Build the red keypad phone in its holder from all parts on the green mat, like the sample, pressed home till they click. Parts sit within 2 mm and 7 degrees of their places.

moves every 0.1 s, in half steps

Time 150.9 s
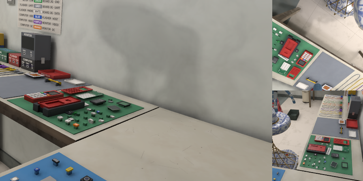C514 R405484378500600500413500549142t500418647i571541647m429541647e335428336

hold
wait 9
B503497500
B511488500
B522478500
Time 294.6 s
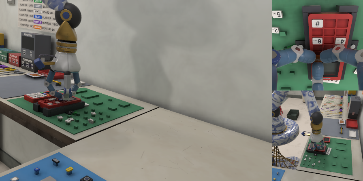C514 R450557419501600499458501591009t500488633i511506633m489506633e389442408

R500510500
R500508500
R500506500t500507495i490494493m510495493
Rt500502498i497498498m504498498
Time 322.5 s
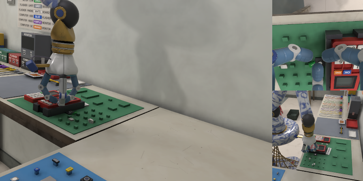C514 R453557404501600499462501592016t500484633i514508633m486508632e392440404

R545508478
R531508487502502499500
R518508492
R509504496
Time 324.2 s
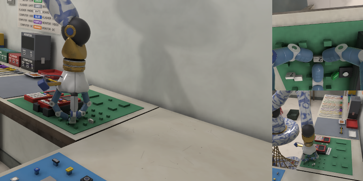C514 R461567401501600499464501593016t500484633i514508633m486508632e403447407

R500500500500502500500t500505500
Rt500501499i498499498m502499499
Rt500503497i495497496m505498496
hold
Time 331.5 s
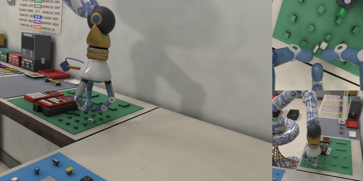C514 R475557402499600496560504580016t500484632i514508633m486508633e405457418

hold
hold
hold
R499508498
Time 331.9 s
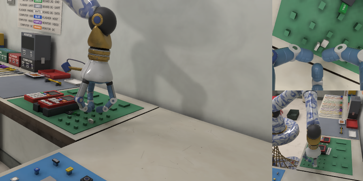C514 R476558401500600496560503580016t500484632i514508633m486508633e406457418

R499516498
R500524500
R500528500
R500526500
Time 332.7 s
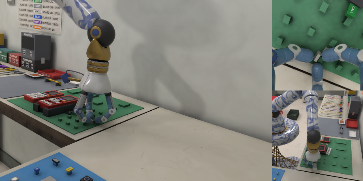C514 R476566401500600496560504580016t500484632i514508633m486508633e409461419

hold
R500500500t500503500i497499500m503499500
Rt500505500i495497500m505498500
Rt500505500
Rt500500499i498499499m502499499
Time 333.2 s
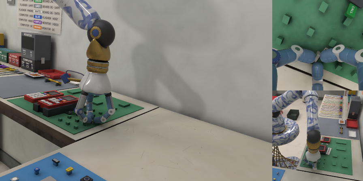C514 R476566401500600496560503580009t500488632i511506634m488507633e409461419

Rt500501498i496498496m504498496
Rt500501498i495497495m506497495
hold
Ri495498496
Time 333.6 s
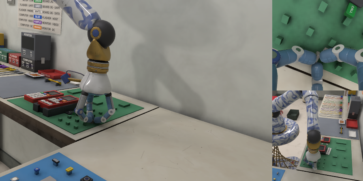C514 R476566401500600496560503580009t500489631i511506633m488506633e409461419

R499500498
hold
hold
R497490499
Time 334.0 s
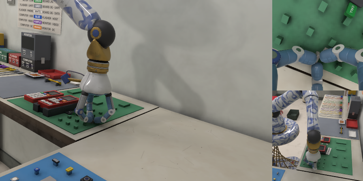C514 R476566401500600496560503580009t500490630i512506632m488506632e409461419

R497482503
R496472517502498499500e480492504
R493470534t500502500i497499499
R488478558502498499500i498499500
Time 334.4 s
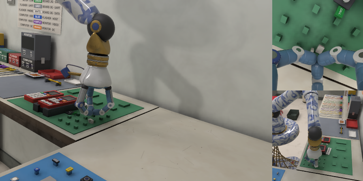C514 R475561405500600497559503581002t500490630i508504629m493504629e405459420

R486488574502498499500t500498502i503502503m498502503
R484498581504496498500t500499501i500500501m501500501
R485504576t500500502i501501503m499501503
R487510562502498499500t500501500i499500500m501500500
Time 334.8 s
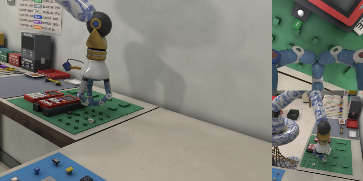C514 R472560421501600498557501582003t500490632i508505632m492504631e399459423

R492510538t500503499i496498498m503498498
Rt500500501i501500500m499500500
Rt500499501i501500501m499501501
Rt500499501
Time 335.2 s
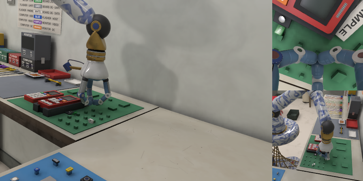C514 R471561426501600499557500582003t500490633i508504632m492504632e398461425

R500500500
hold
hold
hold
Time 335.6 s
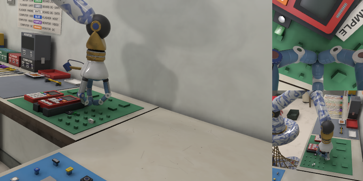C514 R471561426501600499557500582004t500490633i508505632m492505632e398461425

hold
hold
hold
hold
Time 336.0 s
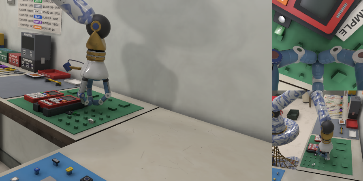C514 R471561426501600499557500582004t500490633i508505632m492505632e398461425

hold
hold
hold
hold
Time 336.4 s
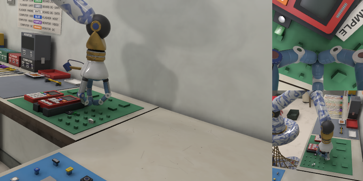C514 R471561426501600499557500582004t500490633i508505632m492505632e398461425

hold
hold
hold
hold
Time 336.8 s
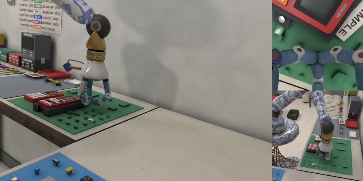C514 R471561426501600499557500582004t500490633i508505632m492505632e398461425

hold
hold
hold
hold
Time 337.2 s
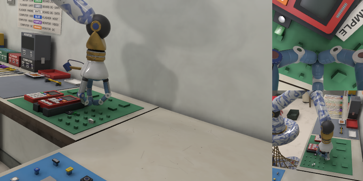C514 R471561426501600499557500582004t500490633i508505632m492505632e398461425

R501492493t500499500i501501500m499500500
R504486483500498500500t500495500i505503500m495502500
R506486467500496500500
R508488449500492500500
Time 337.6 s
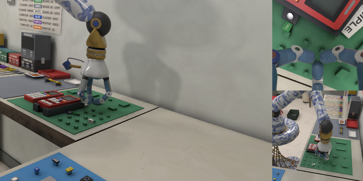C514 R472559422501600499556500583011t500486633i512507632m489506632e399459423

R514488431500490500500
R516490421500488500500
R513494429500488500500
R511498443500490500500e517494484
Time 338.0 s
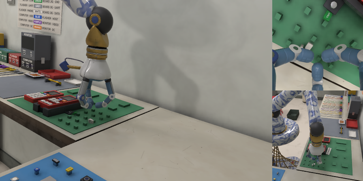C514 R475557407501600500548500587014t500485633i513508633m487507632e404454416

R508502462e512500493
R506506478
R502504490
hold
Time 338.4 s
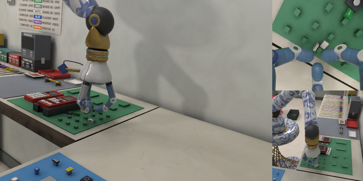C514 R476558401501600499546500589014t500485633i513508633m487507632e406455415

hold
R499512498497500499500
R500524496
R500528496
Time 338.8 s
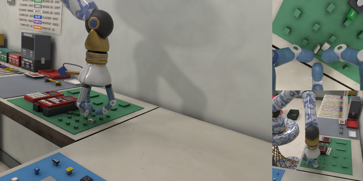C514 R476561401502600498546501589014t500485633i513508633m487507632e407456415

R500526496
R499520498
R500512500
hold
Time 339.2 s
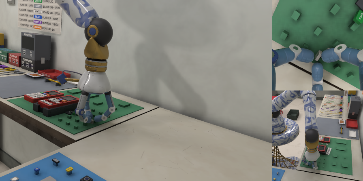C514 R476565400502600498546501589014t500485633i513508633m487507632e409458416

hold
Rt500503500i498499500m502499500
Rt500505500i496498500m504498500
R500500500t500505500i496498500
Rt500505500i496498500m504498500
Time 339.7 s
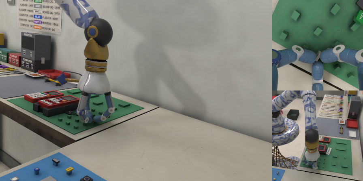C514 R476565400502600498546501589008t500489633i511506633m490506632e409458416

R500500500t500505500i500500499m504498500
Rt500503500m502499500
Rt500502498i495497497m503498498
Rt500503496i491495494m506495494
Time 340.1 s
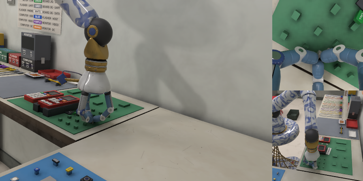C514 R476565400502600498546501589005t500492633i512507633m491506633e409457416

Rt500505495i489494493m509494492
hold
Ri490495494m508496493
Ri489495493m509495492
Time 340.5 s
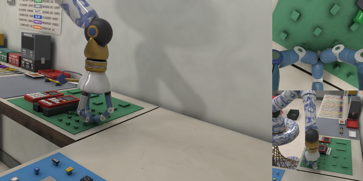C514 R476565401502600498546501589005t500491632i511506633m491505633e409457416

hold
R500500500
R500494500
R500486504i491496495m508496494
